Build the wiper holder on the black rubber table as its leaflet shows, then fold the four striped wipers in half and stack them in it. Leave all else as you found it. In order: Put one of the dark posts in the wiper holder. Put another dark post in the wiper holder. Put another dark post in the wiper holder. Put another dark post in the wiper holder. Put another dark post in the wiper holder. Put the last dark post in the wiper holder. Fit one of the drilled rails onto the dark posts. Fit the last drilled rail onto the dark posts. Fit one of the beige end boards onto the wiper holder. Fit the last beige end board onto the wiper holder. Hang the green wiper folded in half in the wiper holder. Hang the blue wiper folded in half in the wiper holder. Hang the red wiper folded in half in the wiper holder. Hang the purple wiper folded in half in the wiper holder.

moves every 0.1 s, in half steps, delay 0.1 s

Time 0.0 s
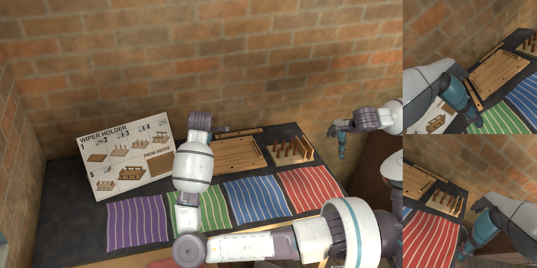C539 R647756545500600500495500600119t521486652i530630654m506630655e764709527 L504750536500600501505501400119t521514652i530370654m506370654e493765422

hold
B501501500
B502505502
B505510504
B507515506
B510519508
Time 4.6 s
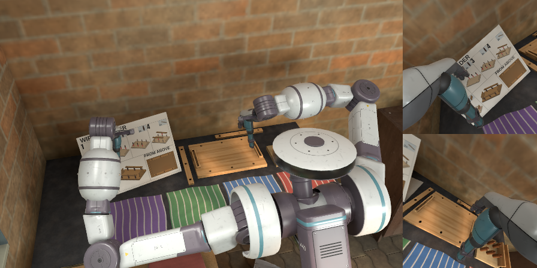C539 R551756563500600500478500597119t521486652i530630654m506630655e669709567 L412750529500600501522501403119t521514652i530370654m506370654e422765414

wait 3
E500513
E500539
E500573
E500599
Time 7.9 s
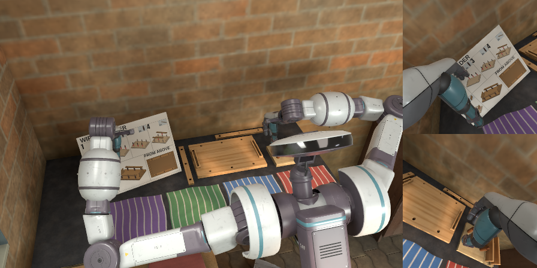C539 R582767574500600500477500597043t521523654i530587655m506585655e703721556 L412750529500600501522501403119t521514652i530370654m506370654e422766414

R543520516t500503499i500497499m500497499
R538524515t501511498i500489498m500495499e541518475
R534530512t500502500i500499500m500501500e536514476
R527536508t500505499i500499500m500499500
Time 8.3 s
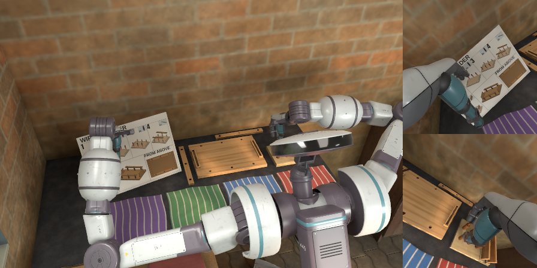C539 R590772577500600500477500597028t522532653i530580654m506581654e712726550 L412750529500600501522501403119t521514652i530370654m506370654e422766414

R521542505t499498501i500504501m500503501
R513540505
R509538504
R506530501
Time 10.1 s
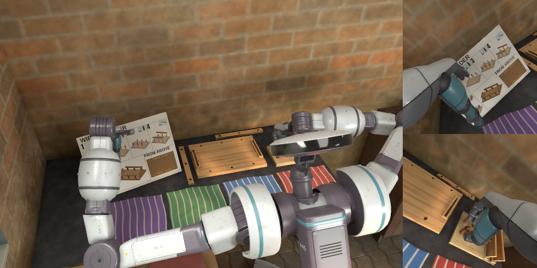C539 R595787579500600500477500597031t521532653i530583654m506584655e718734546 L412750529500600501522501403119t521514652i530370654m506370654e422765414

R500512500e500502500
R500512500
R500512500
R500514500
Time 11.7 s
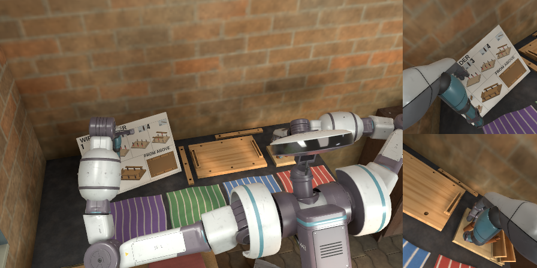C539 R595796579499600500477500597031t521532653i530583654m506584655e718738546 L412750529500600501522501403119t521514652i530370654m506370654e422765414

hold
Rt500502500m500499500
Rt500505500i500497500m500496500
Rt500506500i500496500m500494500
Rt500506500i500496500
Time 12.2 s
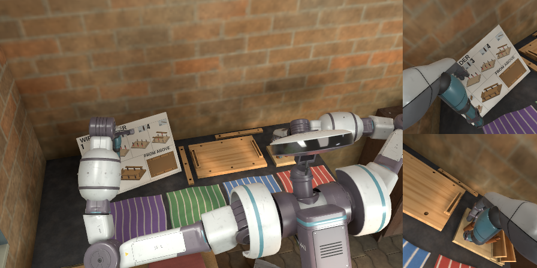C539 R595796579499600500478500597025t521536653i530581654m506581655e718738546 L412750529500600501522501403119t521514652i530370654m506370654e422765414

Rt500505500i500495500m500494500
Rt500505500i500496500m500494500
Rt500505500i500495500m500494500
Rt500505500i500495500m500494500
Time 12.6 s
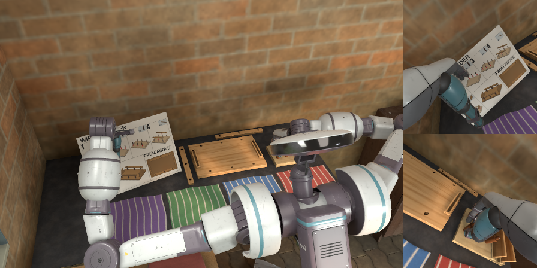C539 R595796579499600500478500597014t521541653i530576655m506574655e718738546 L412750529500600501522501403119t521514652i530370654m506370654e422765414

Rt500502500i500495500m500497500
Rt500500499i500495500m500500499
Rt500503499i500499500m500498499
Rt501516495i500493497m500494497
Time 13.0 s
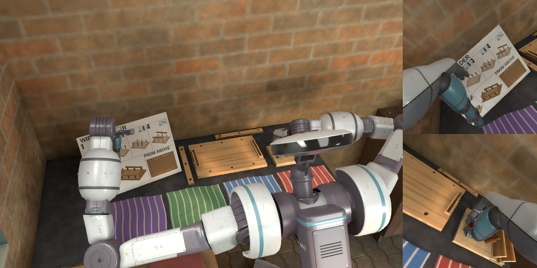C539 R595796579499600500478500597010t521542653i530572655m506572655e718738546 L412750529500600501522501403119t521514652i530370654m506370654e422765414

Rt503527491i500487494m500490496
Rt502524492
Rt502521492
Ri499489496m502489496
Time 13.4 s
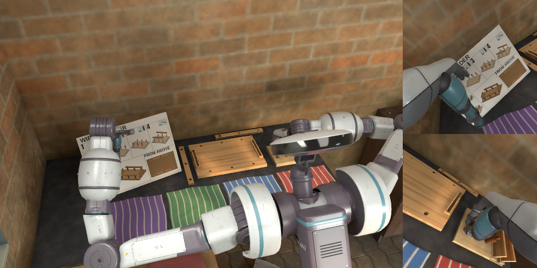C539 R595796579500600500478500597004t522547653i531570653m505572655e718738546 L412750529500600501522501403119t521514652i530370654m506370654e422765414

Rt501519493
Rm502489495
hold
hold
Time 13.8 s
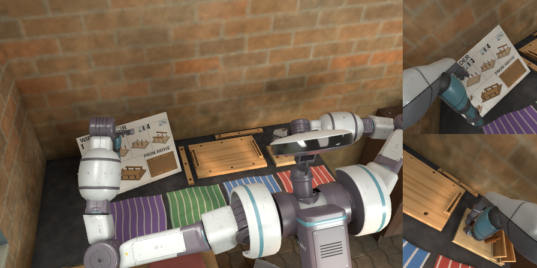C539 R595796579500600500478500597004t522547653i531569653m506573655e718738546 L412750529500600501522501403119t521514652i530370654m506370654e422765414

R500490500
R500480500
R498464500
R496456501500498498500e497472503
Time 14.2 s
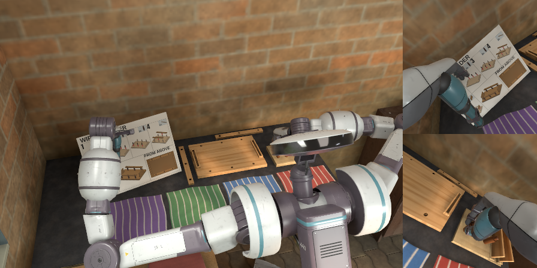C539 R595794579500600500478500597004t522547653i531569653m506572655e718738546 L412750529500600501522501403119t521514652i530370654m506370654e422765414

R485452503
R472458506
R455466508
R442476511
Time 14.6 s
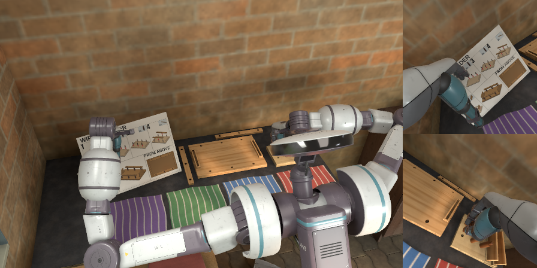C539 R590784580500600500477500597004t522547653i531569653m506572655e713732550 L412750529500600501522501403119t521514652i530370654m506370654e422765414

R434482511e434486544
R433484513e431482541
R435488514e432484538
R435492514e437490535
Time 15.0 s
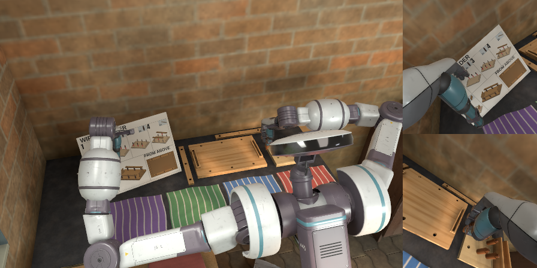C539 R577781582501600500477500597004t522547653i531569653m506572655e699729559 L412750529500600501522500403119t521514652i530370654m506370654e422765414

R433500513e433496534
R432500517e433498532
R432502517e432500529
R434502518e434500526
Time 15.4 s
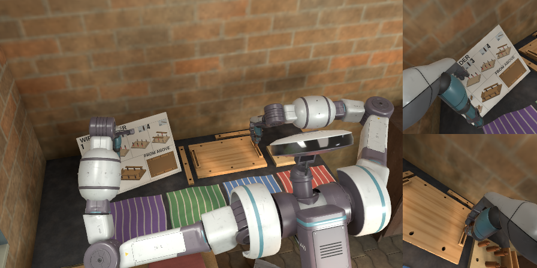C539 R565781585501600500477501597004t522547653i531569653m506572655e689728564 L412750529500600500522500403119t521514652i530370654m506370654e422765414

R435502516i499490496m501488494e433502523
R435504516e433502522
R433502515e432498519
R432504517t501519493e432498517
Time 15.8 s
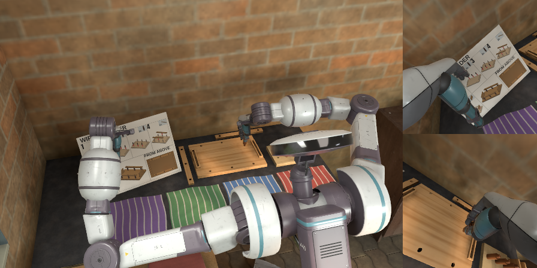C539 R551781588501600500477501597004t522547653i531569653m505572655e676728569 L412750529500600501522501403119t521514652i530370654m506370654e422765414

R432502517m501488494e433500515
R435504516t501520493m501487494e433502513
R435502516e434502511
R435502516t501519493e434502509
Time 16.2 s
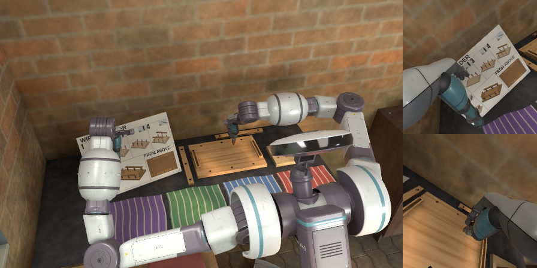C539 R538782592501600500477501597004t522547653i531569653m505572655e662728572 L412750529500600500522500403119t521514652i530370654m506370654e422765414

R435502516e435502507
R432502517t501520492e435500505
R432502517t501519493e436500504
R433504515t501522492i498489496e438500502
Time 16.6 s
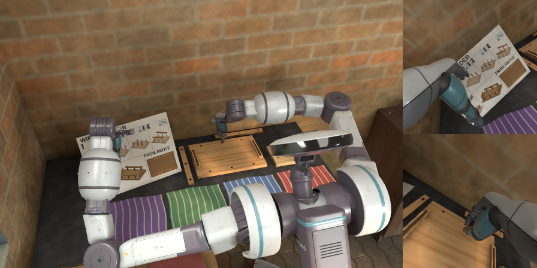C539 R524782595501600499477501597003t522547653i531569653m505572655e649728574 L412750529500600501522501403119t521514652i530370654m506370654e422765414

R435504516t502524490i498487495m502485493
R435508516t502527488i499485493m502484492
R439516517
R443526514t502524491i499487495m501485493
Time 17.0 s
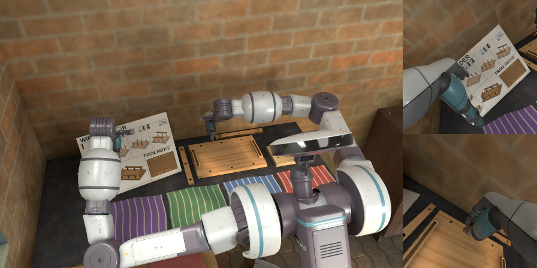C539 R511783598501600499477501597003t522547652i530569653m505572655e635729574 L412750529500600501522501403119t521514652i530370654m506370654e422765414

R450530513t502527489i498485494m501484492e449516497
R457530510e456514496
R468524507e468512497
R478516505e480508497
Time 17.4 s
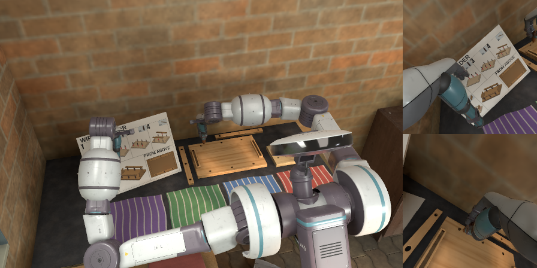C539 R501789600501600499477501597003t522547652i530569653m504572655e625732573 L412750529500600501522501403119t521514652i530370654m506370654e422765414

R489508502t501521492i500489496m503486493
Rt501518494i500491497m503487494
hold
hold
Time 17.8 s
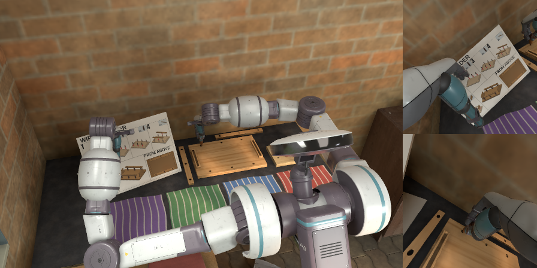C539 R499791601501600500477500597004t522546653i531569653m506572655e622733573 L412750529500600501522501403119t521514652i530370654m506370654e422765414

hold
R498500501
R497504503
R497508503
R498510501
